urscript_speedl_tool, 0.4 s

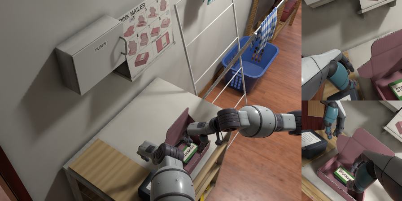R 209 1200 856, 0 100 0, -89 0 46, 30, tips 22 33 153, 30 83 154, 6 83 154. L 16 1174 761, 12 98 19, 81 1 -59, 29, tips 21 -33 153, 29 -83 155, 6 -83 155. Base. Camera 2094, 0 73 69, 100 0 0

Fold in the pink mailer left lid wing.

speedl(in_tool([-0.001, 0.046, 0.114, 0.01, 0.00, 0.00]), a=5) # right
rq_move(189) # right
set_thumb([0.000, 0.000, 0.000]) # right
set_index([0.000, 0.000, 0.000]) # right
set_middle([0.000, 0.000, 0.000]) # right
speedl(in_tool([0.030, -0.092, 0.007, 0.00, 0.13, -0.01]), a=5) # left
rq_move(191) # left
set_thumb([0.000, 0.000, 0.000]) # left
set_index([0.000, 0.000, 0.000]) # left
set_middle([0.000, 0.000, 0.000]) # left
set_base([0.000, 0.000, 0.000])
